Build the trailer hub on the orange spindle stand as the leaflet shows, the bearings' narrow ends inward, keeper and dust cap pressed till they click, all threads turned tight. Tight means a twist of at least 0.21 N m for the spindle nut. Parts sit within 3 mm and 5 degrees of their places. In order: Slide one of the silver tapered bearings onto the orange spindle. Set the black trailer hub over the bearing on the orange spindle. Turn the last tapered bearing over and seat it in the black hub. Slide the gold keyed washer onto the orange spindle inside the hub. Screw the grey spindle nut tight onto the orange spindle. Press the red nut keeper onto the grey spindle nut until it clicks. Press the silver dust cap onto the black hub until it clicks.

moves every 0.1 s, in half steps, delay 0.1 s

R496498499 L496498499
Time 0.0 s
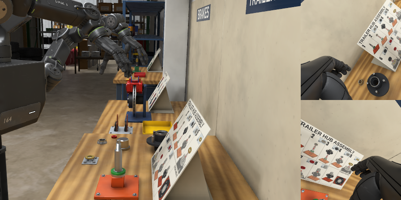C512 R475533521500600500593500464081t513490603i518589604m503590605r489590602l476588586e398482476 L485533617500600500407500536081t513510603i518411604m503410605r489410602l476412586e399512656

Lm500501500
Li498500500m500516499r500509501l500502501
Li497500500m500537488r500536496l502520506
Li496500500m501547468r502554473l505545497
Li497500500m502535463r502544457l506551473
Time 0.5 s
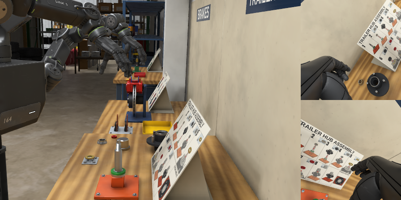C512 R475533521500600500593500464081t513490603i518589604m503590605r489590602l476588586e398482476 L484533617500600500407500536069t513510603i515411604m504448592r489447596l478435591e399512656

Lr502520462l504532460
Lm501504489l501510469
Lm500501495l500500488
Lm500500496r500499496l500500496
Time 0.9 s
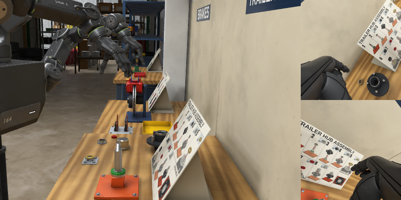C512 R475533521500600500593500464081t513490603i518589604m503590605r489590602l476588586e398482476 L484533617500600500407500536061t513511603i513412604m505464566r491467559l482468552e399512656

Rm500499500
Ri498500500m500484499r500491501l500498501
Ri496500500m500463488r500464495l502480506
Ri496500500m501453468r502446473l505455497
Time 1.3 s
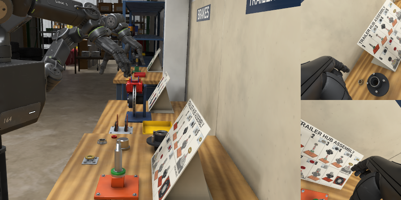C512 R475533521500600500593500464078t513490603i516589604m503571603r489576603l477582589e398482476 L484533617500600500407500536061t513511603i513412604m505464563r492466556l482468550e399512656

Ri497500500m502465463r502457456l506449473
Rl503468461
Rm501496489l502490471
Rm500499495l500500486
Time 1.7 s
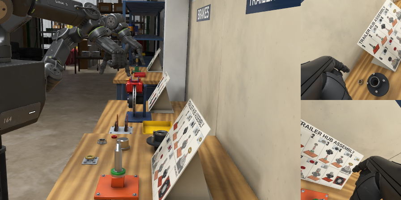C512 R475533521500600500593500464061t513490603i513589604m505537567r491533561l482532558e398482476 L484533617500600500407500536061t513511603i513412604m505464563r492466556l482468550e399512656

Rm500500496r500501496 Li500501500
Rl500501498 L502506499498498499500t500494501i500506501
Rl500500499 L512516501496496499500t500489501i500511501
L525536507494492500500t500488501i500511500
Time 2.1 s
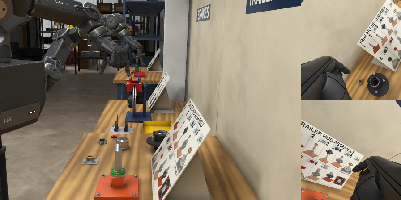C512 R475533521500600500593500464061t513489603i513589604m505536563r491534556l482533551e398482476 L485534617500600499406500535051t513505604i513419606m505464563r492466556l482468550e399513656

L541556511489488501500
L556576515485482500500t500495500i500501499
L570594518482478499500t500494500i500503500
L577604520479476501500t500484499i500515499m500500498r500500498l501499498
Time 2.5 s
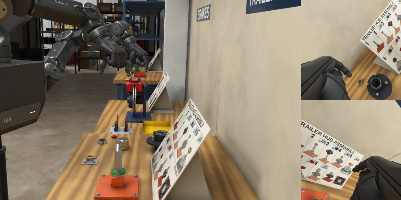C512 R475533521500600500593500464061t513489603i513589604m505536563r491534556l482532550e398482476 L492543619499600493404501529040t513497605i513426605m505464563r492466556l482468550e402515657

L581610521477476500500t500497500i500504500m500500499r500500499l501500500
L583612522477474500500t500503500i500496500r500500501e559540505
L583614522478474498500m500500501r500500501l500500501
L583614522478474498500
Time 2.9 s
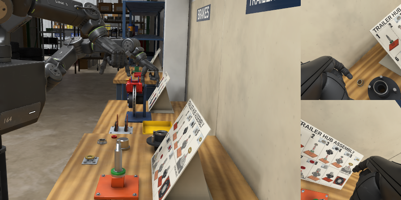C512 R475533521500600500593500464061t513489603i513589604m505536563r491534556l482532550e398483476 L507562623500598479401503514035t513493605i513428606m505464562r492466556l482467550e413523659

L583614522478474498500
L583616522478474498500
L583616522478472498500
L583616522477472500500
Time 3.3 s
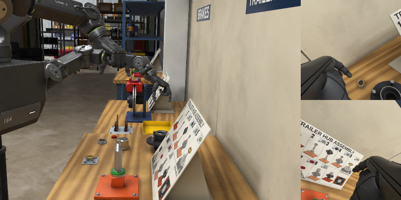C512 R475533521500600500593500464061t513489603i513589604m505536563r491534556l482532550e397482476 L521581626504594467400504500037t513494605i513427605m505464562r492466556l482467550e423535659

L583614522477472500500
L583614522478474498500
L585614522480474499500
L579610521480474499500
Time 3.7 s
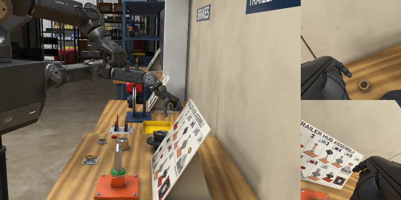C512 R475533521500600500593500464061t513489603i513589604m505536563r491534556l482532550e397482476 L535598629509589456401503486037t513494605i513427605m505464562r492466556l482467550e434553655

L572602517482476499500
L559584513485480500500
L543566509490484499500
L528542505494488500500
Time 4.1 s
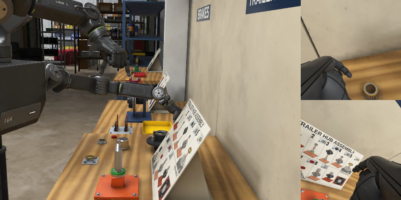C512 R475533521500600500593500464061t513489603i513589604m505536563r491534556l482532550e397482476 L546613632514585449403500475037t513494605i513427605m505464562r492466556l482467550e442568647

L514522502
hold
hold
hold
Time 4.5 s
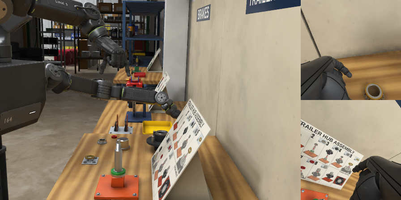C512 R475533521500600500593500464061t513489603i513589604m505536563r491534556l482532550e397482476 L548616632515584448404500472037t513494605i513427605m505464562r492466556l482467550e444570645

hold
hold
hold
L494494498
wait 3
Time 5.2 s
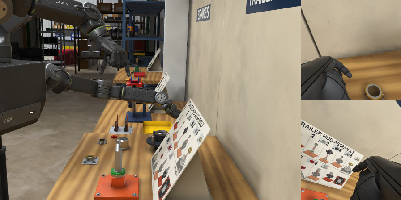C512 R475533521500600500593500464061t513489603i513589604m505536563r491534556l482532550e397482476 L548616632515584448404500472037t513494605i513427605m505464562r492466556l482467550e444570645

hold
L500504492
L503512482
L507526465
L510538453
L509542451
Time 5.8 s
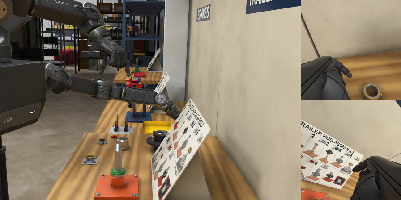C512 R475533521500600500593500464061t513489603i513589604m505536563r491534556l482532550e397482476 L549618629515584448404500472037t513494605i513427605m505464562r492466556l482467550e446572643

L507542456499500498500
L504534468
L502528478
L502516486
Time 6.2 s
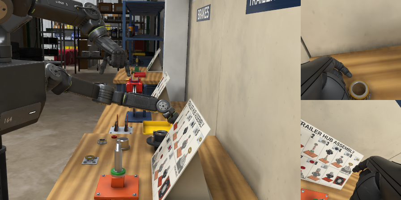C512 R475533521500600500593500464061t513489603i513589604m505536563r491534556l482532550e397482476 L551625623516584447404500472037t513494605i513427605m505464562r492466556l482467550e447576639

hold
hold
hold
L496498499
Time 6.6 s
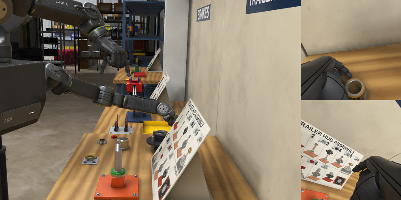C512 R475533521500600500593500464061t513489603i513589604m505536563r491534556l482532550e397482476 L551627621516584447404500472037t513494605i513427605m505464562r492466556l482467550e448577639

hold
Lt500497500i500502500
Lt500495500i500505500
Lt500495500
Lt500496500i500505500
Lt500496500i500505500
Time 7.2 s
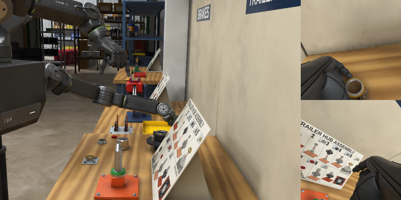C512 R475533521500600500593500464061t513489603i513589604m505536563r491534556l482532550e397482476 L551627622516584447404500472029t513490605i513432605m505464562r492466556l482467550e448577639

Li500505500
Lt500501500i500505500
Lt500493499i500508499m500500499r500500499l500500499
Lt501483497i501516497m500500497r500500497l500500498
Lt501474494i502522494
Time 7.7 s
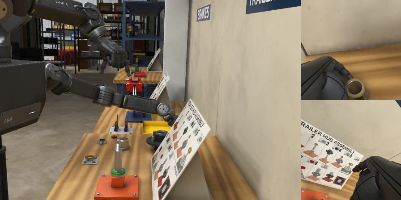C512 R475533521500600500593500464061t513489603i513589604m505536563r491534556l482532550e397482476 L551627622516584447404500472026t513488604i513437605m505463561r492466555l482467549e448577639

Lm500500497l501500498
Lt502474494i503524493m500500497r500500498l501499498
Lr500500498
Lm500500497r500500498l500500498
Lr500500498l500500498
hold
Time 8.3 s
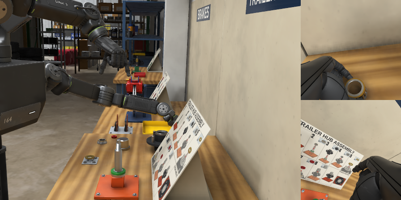C512 R475533521500600500593500464061t513489603i513589604m505536563r491534556l482532550e397482476 L551627622516584447404500472024t513487604i513437605m505463555r492466550l482466545e448577639

Lm500500498r500500498l500500498
hold
L496488499
L497474497m500499499r500499499l500499499
L492448490500504500500
L485420479500508500500
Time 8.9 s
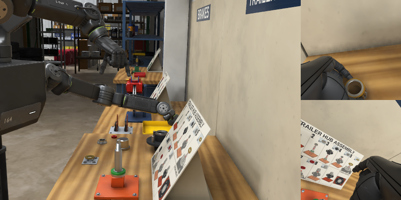C512 R475533521499600500593500464061t513489603i513589604m505536563r491534556l482532550e397482476 L551624621516584447404500472024t513486604i513437605m505463553r492466548l482466543e447575640

L473396460500516500500
L462378447500522500500t501475494m500500499r500499499l500499499
L457370437500526500500
L454368432500528500500
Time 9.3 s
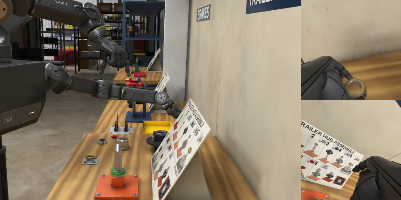C512 R475533521500600500593500464061t513489603i513589604m505536563r491534556l482532550e397482476 L546607614510584446402500481024t512486604i513437605m505462553r492465547l482465543e444568646

L452366430500528500500e493452519
L452366430500528500500
L452366430500528500500
L451366427498528499500
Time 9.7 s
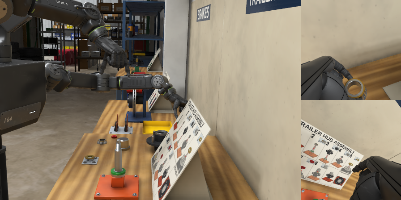C512 R475533521500600500593500464061t513489603i513589604m505536563r491534556l482532550e397482476 L539586603503584446400501496024t512486604i513437605m505462552r492465547l482465542e443561648

L448370422498530501500
L443378417498530501500
L438394405500532500500
L430412395500532500500
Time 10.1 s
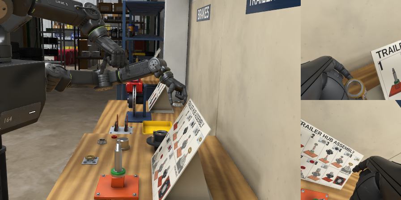C512 R475533521500600500593500464061t513489603i513589604m505536563r491534556l482532550e397482476 L531568591494584446401500511024t512486604i513437605m505462552r492465547l482465542e446558647

L423436385500532500500
L418456377498532499500
L415474373498530499500e528506472
L414486370498530499500t503475494r499499500e528508470
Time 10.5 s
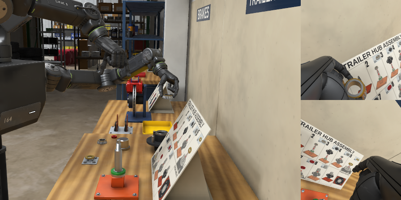C512 R475533521500600500593500464061t513489603i513589604m505536563r491534556l482532550e397482476 L519560572485584448404500528024t512486604i513437605m505462552r492465547l482465542e450558643

L412498370500528500500e528498472
L412504370500528500500
L414514370500530500500
L414524370498530501500
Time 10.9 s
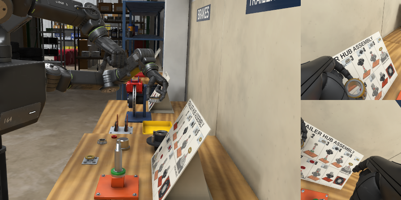C512 R475533521500600500593500464061t513489603i513589604m505536563r491534556l482532550e397482476 L506560552478584451409500542024t512486604i513437605m505462552r491464547l481465542e455559638

L415538373498530501500
L416548377498528501500
L420558380498528499500
L423562385500528500500
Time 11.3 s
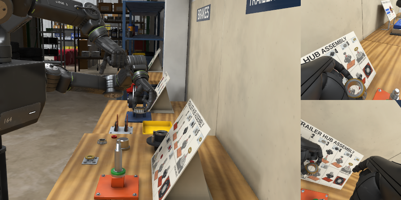C512 R475533521500600500593500464061t513489603i513589604m505536563r491534556l482532550e397482476 L493568532470584455417500556024t512486604i513437605m505462552r491464547l481465542e461565628

L425564390500526500500
L432560397500524500500
L445548419498520499500e516526446
L459534442498514499500e510518461
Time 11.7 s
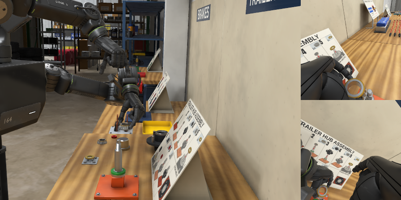C512 R475533521500600500593500464061t513489603i513589604m505536563r491534556l482532550e397482477 L482578516464584459425500566024t512486604i513437605m505462552r491464547l481465542e465571617

L476518467e506510477
L488508484500504500500
L493502494
hold
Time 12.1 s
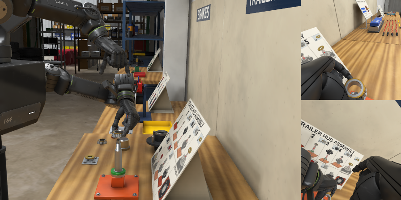C512 R475533521500600500593500464061t513489603i513589604m505536563r491534556l482532550e397482477 L479580512462584460428500569024t512486604i513437605m505462552r491464547l481465542e465572615

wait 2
Lt504475494
hold
L498500499
hold
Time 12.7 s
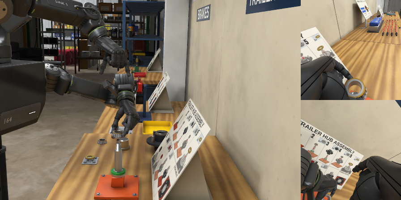C512 R475533521500600500593500464061t513489603i513589604m505536563r491534556l482532550e397483477 L479580512462584460428500569024t513486605i512437605m505462552r491464547l481465542e465572615

hold
hold
L496508499498500499500
L496520499
L496538499
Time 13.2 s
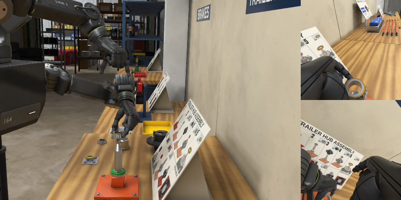C512 R475533521500600500593500464061t513489603i513589604m505536563r491534556l482532550e397483477 L479582512462584460428501569024t513486605i512437605m505462552r491464547l481465542e465573615

L496550499
L496554499
L498552499t501475493
L498550499
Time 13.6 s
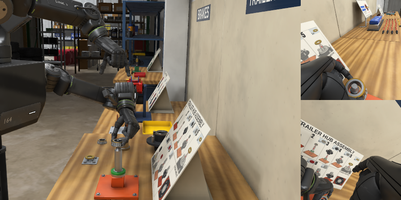C512 R475533521500600500593500464061t513489603i513589604m505536563r491534556l482532550e397483477 L479590512462583460428501569024t513486604i512437605m505462552r491464547l481465542e463577616

L498552499
L496560499501500498500
L496568499
L498570499
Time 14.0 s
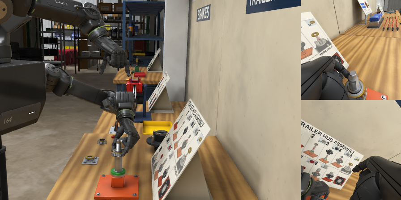C512 R475533521500600500593500464061t513489603i513589604m505536563r491534556l482532550e397483477 L479598512463584460428501569024t513486604i512437605m505462552r491464547l481465542e461579617

L498566499
L498552499
L498534499
L498518499
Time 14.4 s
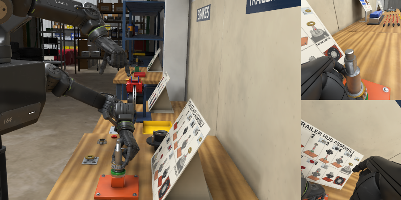C512 R475533521500600500593500464061t513489603i513589604m505536563r491534556l482532550e397483477 L479608512463584460428501569024t513486604i513437605m505462552r491464547l481465542e458584618

L498508499
hold
hold
hold
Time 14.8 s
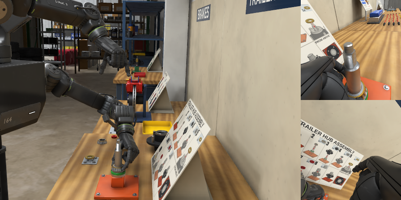C512 R475533521500600500593500464061t513489603i513589604m505536563r491534556l482532550e398483477 L479610512463584460428501569024t513486604i513437605m505462552r491464547l481465542e458585618

Lt501481496i502519495
Lt500493499i501506499
Lt500501500i500499500
Lt500501500i500499500
Lt500502500i500499500
Lt500502500i500498500
Lt500505500i500495500m500500502r500501501l500501501
Lt500507500i500492500m500501505r500500503l501502502
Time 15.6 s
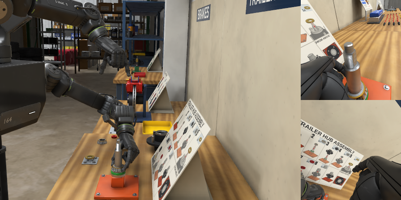C512 R475533521500600500593500464061t513489603i513589604m505536563r491534556l482532550e398483477 L480610512463584460428501569029t513490604i512434605m505462552r491464547l481465542e458585618

L496498499t500505500i500494500m500501507r500501505l500501503
Lt500502500m500501506r500501503l501501505
Lm500500505r501502504
L501488504l500500503
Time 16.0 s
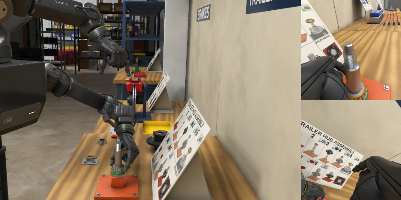C512 R475533521500600500593500464061t513489603i513589604m505536563r491534556l482532550e397483477 L479610512463584460428501569037t513495604i512427605m505464560r491465552l482467547e458585618

L508476510r500501503
L517454521l500500501
L525436529l501501501
L525436529l500500501
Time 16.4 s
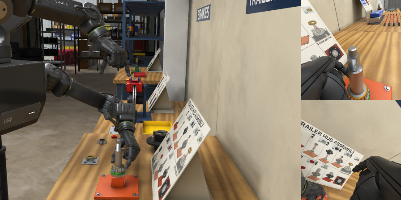C512 R475533521500600500593500464061t513489603i513589604m505536563r491534556l482532550e397483477 L481605514463584460428501569037t513495604i512427605m505464562r492467555l482467549e459582620

L521446524l500500501
L512466516
L504482507
hold
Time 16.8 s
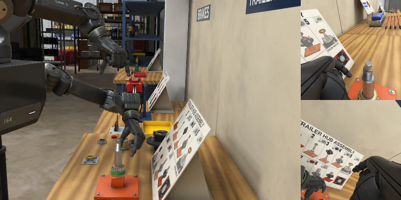C512 R475533521500600500593500464061t513489603i513589604m505536563r491534556l482532550e397483477 L485598518463584460428501569037t513495604i512427605m505464562r492467555l482467550e460578621

hold
hold
hold
L497498510500498500500t500506500i500494500
L499498527502494499500t500511500i500489500
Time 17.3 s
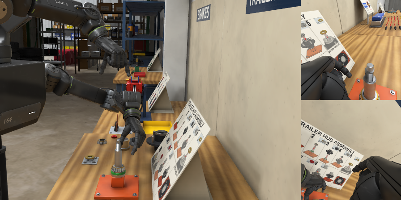C512 R475533521500600500593500464061t513489603i513589604m505536563r491534556l482532550e397483477 L485597518463584460428501569038t513495604i512427605m505464562r492467555l482467550e460578622

L500498554507490496500i500490500
L502498581512486495500
L503498606517480492500e462452583
L503498625520478493500
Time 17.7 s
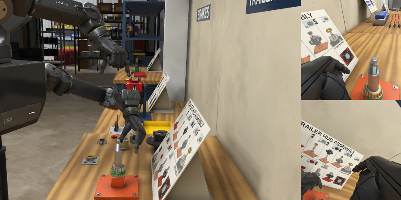C512 R475533521500600500593500464061t513489603i513589604m505536563r491534556l482532550e397483477 L486597527467586461424500565054t513506604i512415605m505464562r491467555l482467550e455574631

L504498633521476491500
L503498637523476492500
L505498640523474492500
L505498640523474492500
